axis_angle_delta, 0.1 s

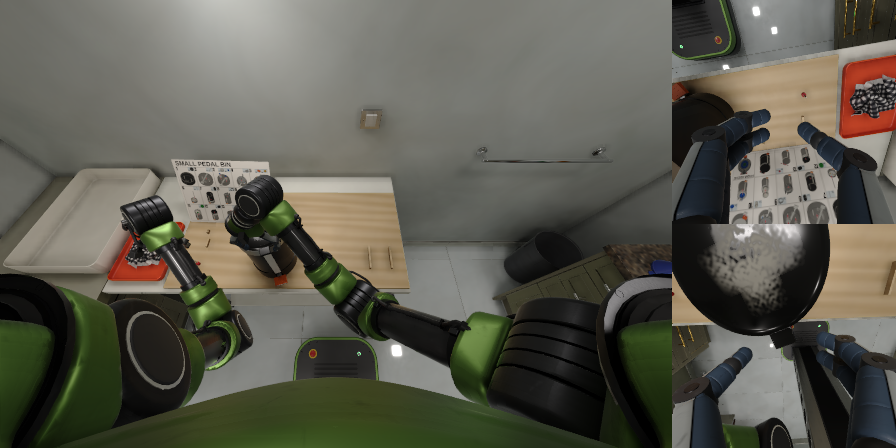R 398 224 1169, 2 -3 -100, 7 -100 3, 70, tips 0 -44 146, 12 43 146, -12 43 146. L 419 514 1117, 4 5 -100, 25 97 6, 30, tips 0 24 145, 12 -23 147, -12 -23 147. Base. Head 0 58. Camera 102 3 1762, 53 0 -85, 0 -100 0

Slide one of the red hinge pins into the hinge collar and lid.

right position: 3.2 -2.4 2.7; rotation: -0.37 -0.86 -0.35 2.8; gripper: 7.1; thumb: 0.0 0.0 0.0; index: 0.0 0.0 0.0; middle: 0.0 0.0 0.0
left position: 3.0 2.3 -6.4; rotation: -0.25 0.25 -0.94 4.3; gripper: 2.4; thumb: 0.0 -0.4 -0.1; index: 0.0 0.4 -0.1; middle: 0.0 0.4 -0.1
base: 0.0 0.0 0.0
